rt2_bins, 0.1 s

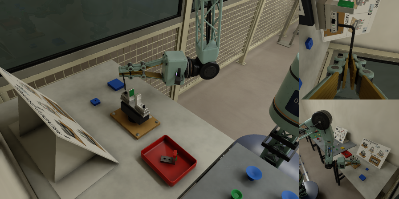R 730 -540 151, 82 -57 -1, 2 1 100, 4. Camera 1172 63 635, -53 -55 -64, -73 68 3

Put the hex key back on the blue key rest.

0 126 125 128 111 151 128 255
